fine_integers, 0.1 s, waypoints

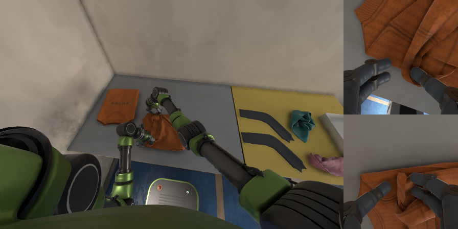R 606 211 43, -1 -5 -100, -5 -100 6, 28, tips 0 -23 146, 12 22 147, -12 22 147. L 359 214 44, -2 5 -100, 29 -95 -5, 29, tips 0 24 146, 12 -22 147, -12 -22 146. Base. Head 8 56. Camera 104 12 809, 55 8 -83, 14 -99 0
60604,21110,4345,30857,-701,-61,2829,0,-2322,14576,1152,2218,14657,-1152,2216,14680,35927,21386,4409,-30600,-4596,134,2855,0,2354,14561,1152,-2206,14659,-1152,-2217,14640,0,0,0,1405,9779

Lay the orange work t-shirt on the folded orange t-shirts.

60597,21881,4480,30868,-701,-50,3857,0,-2847,14582,1152,2720,14664,-1151,2725,14686,35897,22203,4484,-30513,-4594,127,3866,0,2880,14564,1151,-2772,14660,-1152,-2756,14647,-3,87,0,1436,9780
